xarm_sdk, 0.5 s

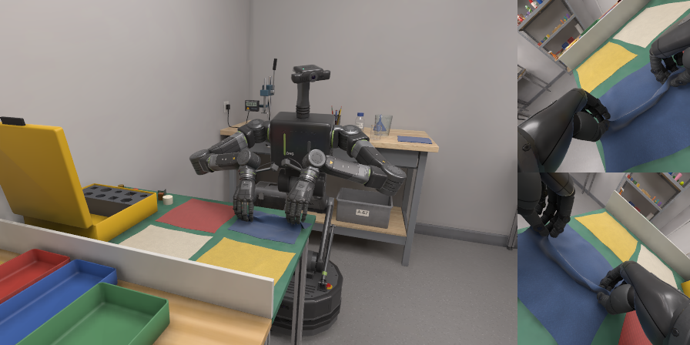R 540 -81 798, 2 8 -100, 99 16 3, 1, tips 16 44 122, 21 58 125, 5 60 124, -13 56 122, -27 57 109. L 552 81 825, 2 -7 -100, -99 15 -3, 0, tips 14 -45 122, 21 -58 126, 4 -59 126, -13 -58 121, -28 -59 109. Base. Camera 1589 303 1307, -91 -31 -29, -33 95 2
right.set_servo_cartesian([540.5, -80.8, 797.6, 178.4, -4.2, 99.3])
right.set_gripper_position(6)
right.move_thumb(16.3, 43.6, 122.0)
right.move_index(21.4, 58.3, 125.3)
right.move_middle(4.5, 60.4, 123.8)
right.move_ring(-13.0, 56.2, 122.2)
right.move_little(-27.3, 57.1, 109.4)
left.set_servo_cartesian([551.6, 81.3, 824.7, -178.1, -3.9, -99.0])
left.set_gripper_position(0)
left.move_thumb(14.0, -44.5, 121.8)
left.move_index(21.5, -58.3, 125.8)
left.move_middle(3.8, -59.0, 125.5)
left.move_ring(-12.8, -57.7, 121.4)
left.move_little(-27.5, -58.8, 109.4)
base.move(0.0, 0.0, 0.0)

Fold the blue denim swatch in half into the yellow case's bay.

right.set_servo_cartesian([540.4, -80.8, 797.4, 178.4, -4.2, 99.3])
right.set_gripper_position(0)
right.move_thumb(17.1, 55.6, 116.9)
right.move_index(20.3, 47.2, 121.3)
right.move_middle(4.6, 58.0, 122.9)
right.move_ring(-12.9, 56.1, 121.9)
right.move_little(-27.2, 57.0, 109.4)
left.set_servo_cartesian([554.7, 80.9, 822.4, -178.1, -3.9, -99.0])
left.set_gripper_position(173)
left.move_thumb(15.4, -28.3, 124.1)
left.move_index(21.1, -65.0, 125.3)
left.move_middle(4.3, -64.8, 125.0)
left.move_ring(-12.9, -65.8, 121.5)
left.move_little(-27.6, -67.7, 109.4)
base.move(0.0, 0.1, 0.0)
